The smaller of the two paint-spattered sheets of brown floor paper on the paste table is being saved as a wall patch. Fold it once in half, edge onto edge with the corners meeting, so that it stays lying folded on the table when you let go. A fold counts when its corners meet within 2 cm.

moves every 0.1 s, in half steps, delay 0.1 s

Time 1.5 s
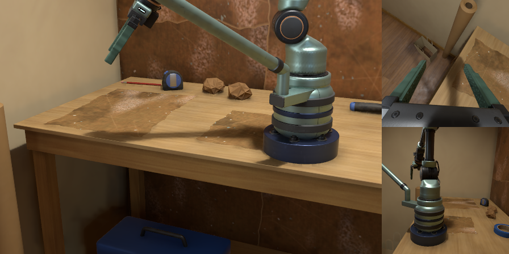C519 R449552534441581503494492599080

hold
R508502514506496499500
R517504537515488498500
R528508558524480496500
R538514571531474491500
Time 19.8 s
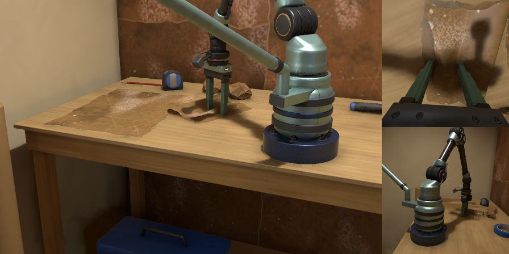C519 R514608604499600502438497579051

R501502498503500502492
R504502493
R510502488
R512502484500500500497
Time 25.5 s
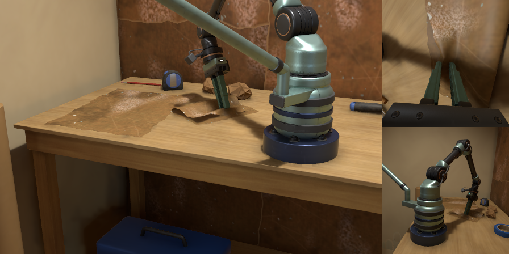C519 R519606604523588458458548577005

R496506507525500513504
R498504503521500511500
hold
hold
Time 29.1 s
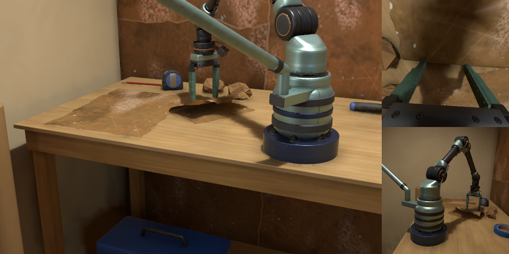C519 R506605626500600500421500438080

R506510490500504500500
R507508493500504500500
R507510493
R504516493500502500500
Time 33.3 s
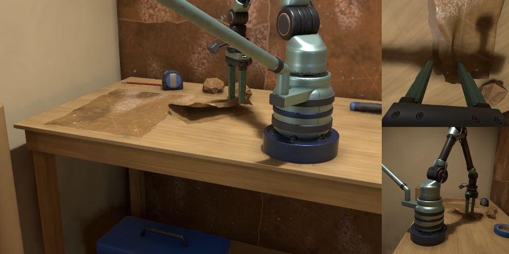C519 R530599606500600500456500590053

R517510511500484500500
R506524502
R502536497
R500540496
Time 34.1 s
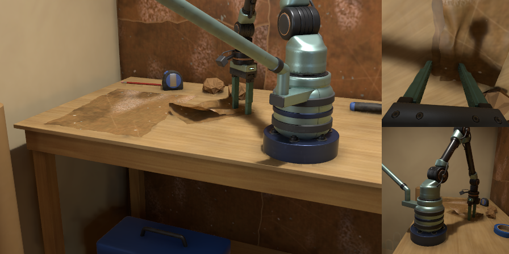C519 R533608607499600503450497586054

R502504497
R504502493502500501490
R505502492502500501490
R505502492502500501490
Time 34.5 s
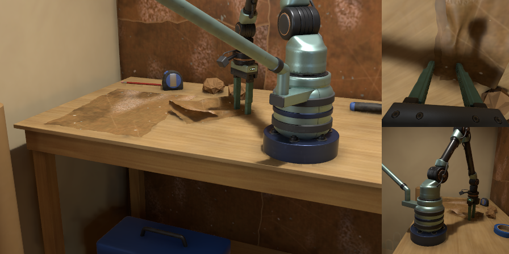C519 R534608605499600504450496586035

R505502492
R504502490
hold
hold
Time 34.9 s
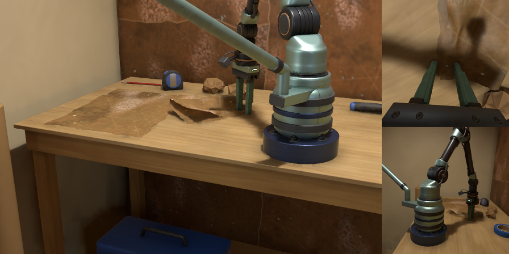C519 R534608604498600505450495586034

hold
R501504498
R501506498498500499500
hold
R501506498498500499490
R503506495500500500490
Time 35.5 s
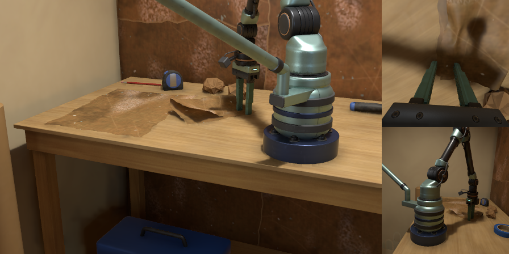C519 R534608604499600504450496586034

R504506493
R506506490
R504506493502500501497
R504506493500500500490
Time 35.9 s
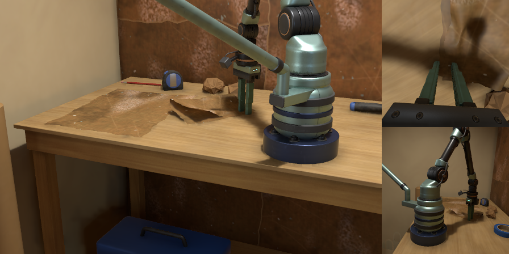C519 R535608603498600504450495586024

hold
R500506500500500500510
hold
hold
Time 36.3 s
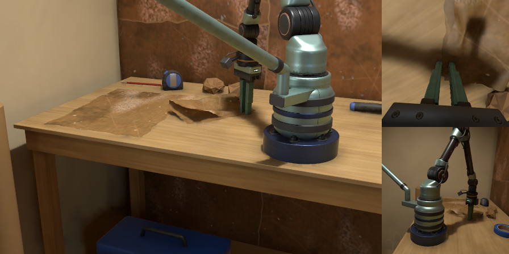C519 R535608603499600504450496586024

hold
R500506496500500500500
hold
hold
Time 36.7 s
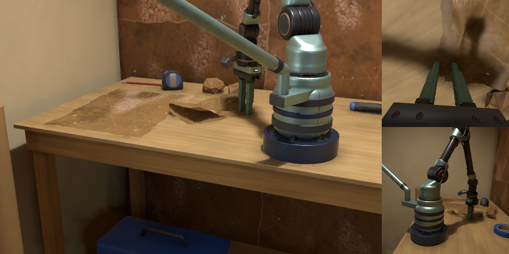C519 R535608603498600505450495586024

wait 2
R501480498498500499504
R499452502497496498510
R490436515497480498500
R482434524497460498504
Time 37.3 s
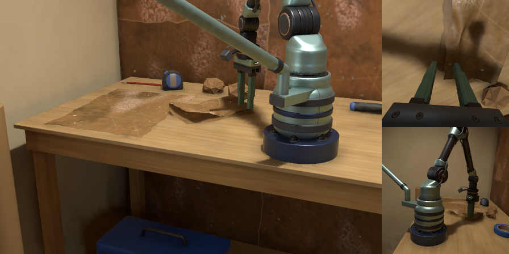C519 R534598605499600502441498581038

R477442533497440498500
R474454538497424498500
R472470541497418498500
R471482543498418499503
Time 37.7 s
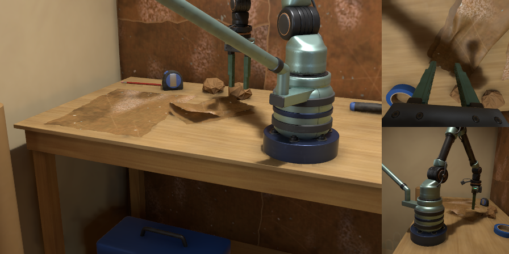C519 R528589613500600500407500537041

R470488545500414500500
R471490546502410501500
R472492544502412501500
R472494541500418500500
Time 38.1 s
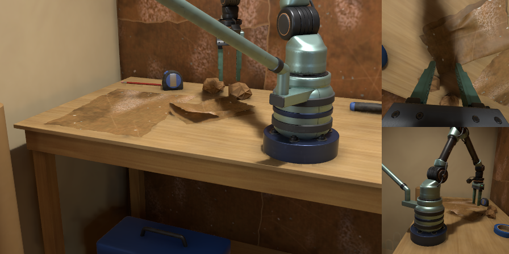C519 R522587622500600500404500473041

R477496533500434500500
R483498523500452500500
R491500514500474500500
R497500505
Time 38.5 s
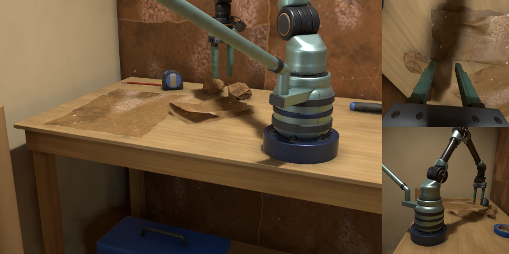C519 R519586627500600499416500446041

hold
hold
R498516503502500501500
R496536507
R495550508500498500500
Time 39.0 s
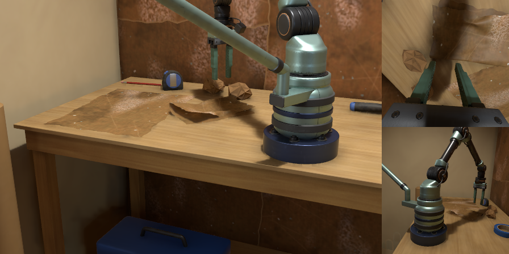C519 R519590628500600500416500446041

R493556512
R494554510
R496546507
R498536503
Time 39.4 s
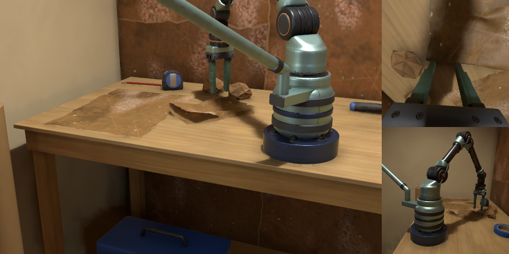C519 R517601629500600500416500445041

R499528502
R500520500500498500500
R501514498
R503508495500500500500
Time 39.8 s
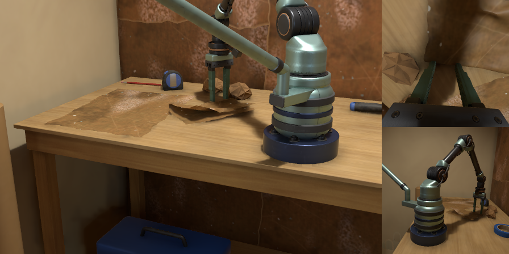C519 R517606630500600500417500444041

R505506492
R506504490
R506504490
R509504489
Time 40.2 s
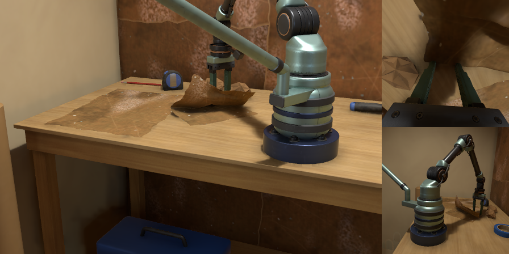C519 R519607627500600500417500445041

R509504489
R504506493
R502508497
R501498498
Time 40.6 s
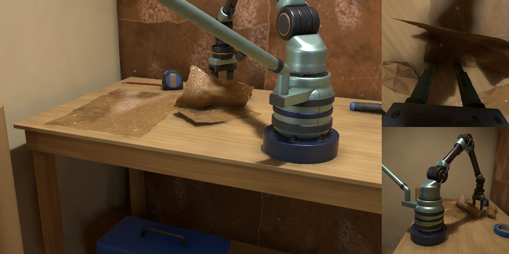C519 R520608626500600500417500445041

R501482498
R499458502
R499442502
R498458499
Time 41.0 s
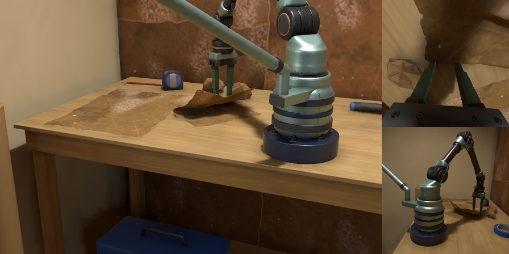C519 R520600626500600500417500445041

hold
R500500500
hold
hold
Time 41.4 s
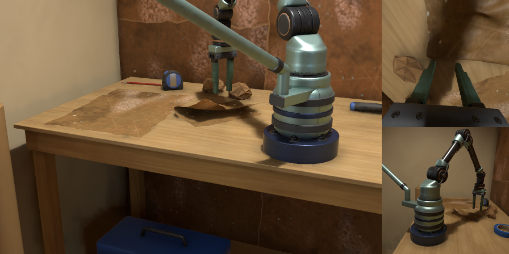C519 R520598626500600500417500445041

R505496496500530500507
R510492492500560500517
R515490488502584501500
R518490486502600501511
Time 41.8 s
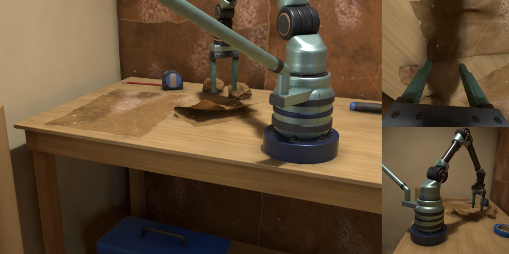C519 R521597625500600501402500481058

R520494484502608501500
R521498482502612501508
R520500484503606502500
R517502485503592502503
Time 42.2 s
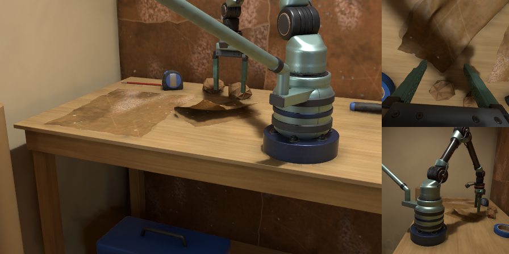C519 R526596621499600503418498557077

R513504487502570504500
R512508489503546502500
R509514494503524502500
R506520494503508502500
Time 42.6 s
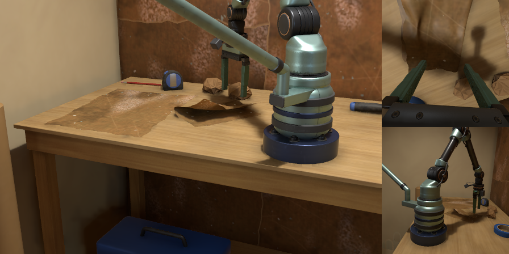C519 R528598619498600506445494583080

R503530495506500502500
R502538497508498503500
R502536497506500502500
R501528498503500502500
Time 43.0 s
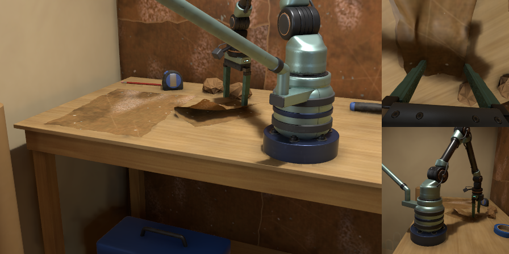C519 R529606618496599511446489583080

R501516498
hold
R500504500
hold
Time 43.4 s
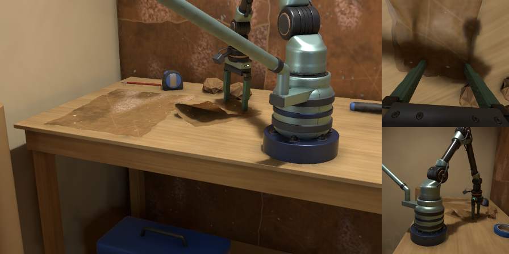C519 R529607618496599510446489583079

hold
hold
hold
R500506500498500499500
R500508500497500498492
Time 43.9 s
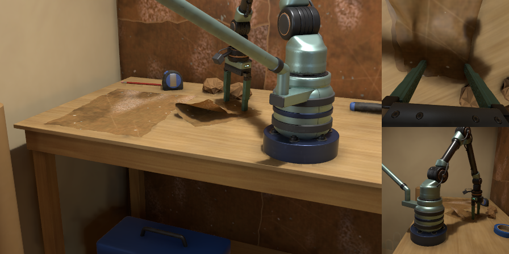C519 R529607618497599509446490583080

R501508498497500498500
R500506496
R502506494498498499500
R502506497498498499490
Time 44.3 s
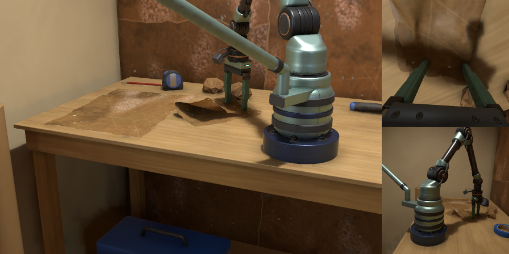C519 R529607617498600506445494583062

R503506495498500499490
R502506497500500500504
R502506497500500500500
hold
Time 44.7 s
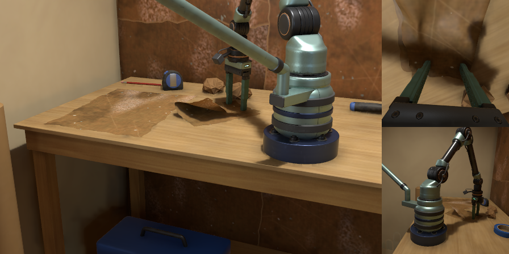C519 R530607617498600505445495583064

hold
R499506497500500500500
hold
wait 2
R502486494500500500497
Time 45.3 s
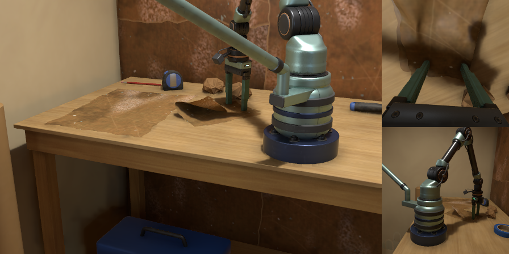C519 R530608617498600505445495584065

R503466492498502499490
R503458495498502499490
R507462488498504499486
R519476467498508499500
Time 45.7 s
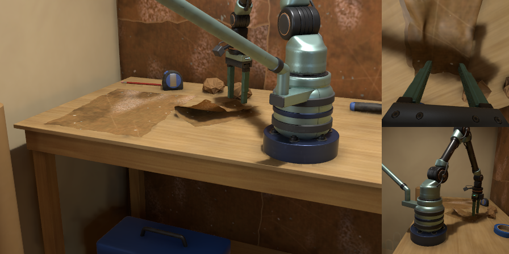C519 R531599614499600504448496585043

R528490444496512500471
R532498435496514500500
R531502439497512498500
R521516459498508499500
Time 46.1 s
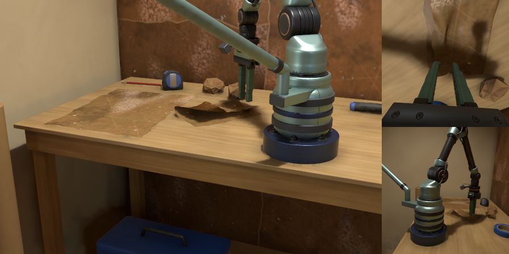C519 R538599601500600501455499589027

R510530480
R503538492
R502538497
R500524500
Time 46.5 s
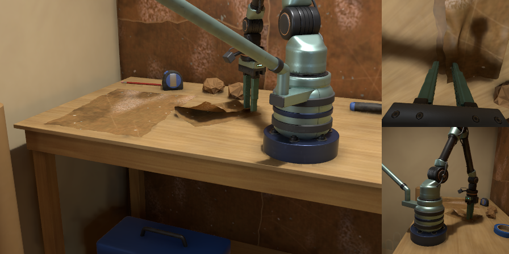C519 R539607599500600501456499590027

hold
hold
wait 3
R500508500
R501514498
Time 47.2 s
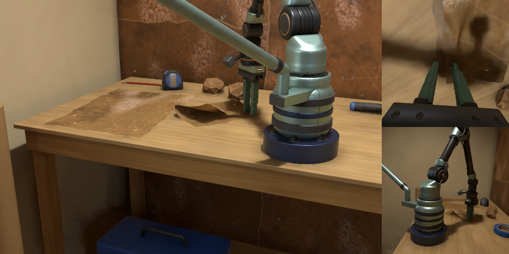C519 R539607599500600501456499590027

hold
R501508498498500499492
R502508497
R503508495
